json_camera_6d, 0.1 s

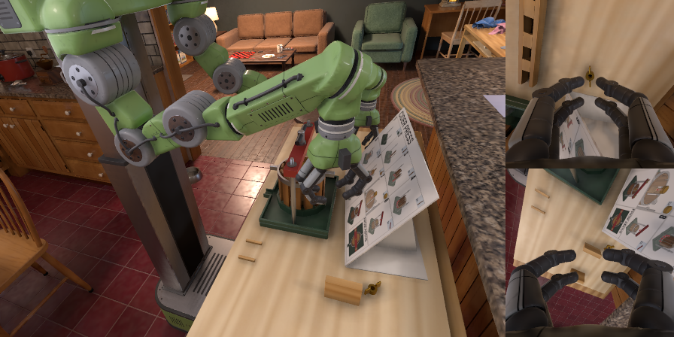R 162 56 573, 11 81 58, 98 -18 7, 34, tips 18 -25 131, 18 25 131, -18 24 130, -18 -25 130. L 402 -87 1027, 11 81 58, 99 -7 -8, 16, tips 18 16 146, 18 -16 146, -18 -16 146, -18 16 147. Base. Camera 668, -11 -81 -58
{"right": {"position": [0.162, 0.056, 0.573], "rotation": [-0.161, -0.561, 0.812, 0.981, -0.183, 0.069], "gripper": 0.034, "thumb": [0.018, -0.025, 0.131], "index": [0.018, 0.025, 0.131], "middle": [-0.018, 0.024, 0.130], "ring": [-0.018, -0.025, 0.130]}, "left": {"position": [0.402, -0.087, 1.027], "rotation": [0.020, -0.587, 0.810, 0.994, -0.075, -0.079], "gripper": 0.016, "thumb": [0.018, 0.016, 0.146], "index": [0.018, -0.016, 0.146], "middle": [-0.018, -0.016, 0.146], "ring": [-0.018, 0.016, 0.147]}, "base": [0.000, 0.000, 0.000]}

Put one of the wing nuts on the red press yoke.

{"right": {"position": [0.162, 0.057, 0.573], "rotation": [-0.161, -0.562, 0.811, 0.981, -0.182, 0.069], "gripper": 0.034, "thumb": [0.018, -0.025, 0.131], "index": [0.018, 0.025, 0.131], "middle": [-0.018, 0.025, 0.130], "ring": [-0.018, -0.025, 0.130]}, "left": {"position": [0.406, -0.069, 1.045], "rotation": [0.021, -0.586, 0.810, 0.994, -0.077, -0.081], "gripper": 0.017, "thumb": [0.018, 0.017, 0.146], "index": [0.018, -0.016, 0.146], "middle": [-0.018, -0.016, 0.146], "ring": [-0.018, 0.016, 0.147]}, "base": [0.000, 0.000, 0.000]}
